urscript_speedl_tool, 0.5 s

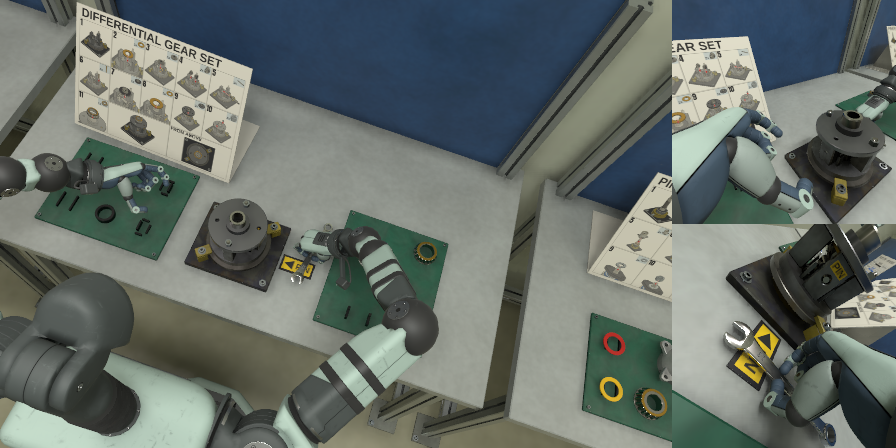R 91 1173 479, -6 100 2, -91 -6 41, 3, tips 14 27 90, 15 48 91, 6 37 55, -8 35 49. L -238 995 521, 66 67 -35, -47 0 -88, 39, tips 12 -4 97, 13 -75 98, 6 -36 62, -8 -34 55. Base. Camera 2039, 12 89 43, 99 -13 0

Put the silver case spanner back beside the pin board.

speedl(in_tool([0.004, 0.010, -0.109, 0.00, 0.00, 0.06]), a=5) # right
rq_move(255) # right
set_thumb([0.001, 0.003, -0.002]) # right
set_index([0.001, -0.002, 0.000]) # right
set_middle([0.000, 0.000, 0.003]) # right
set_ring([0.000, 0.000, 0.000]) # right
speedl(in_tool([0.000, 0.000, 0.000, 0.00, 0.00, 0.00]), a=5) # left
rq_move(131) # left
set_thumb([0.000, 0.000, 0.000]) # left
set_index([0.000, 0.000, 0.000]) # left
set_middle([0.000, 0.000, 0.000]) # left
set_ring([0.000, 0.000, 0.000]) # left
set_base([0.000, 0.000, 0.000])
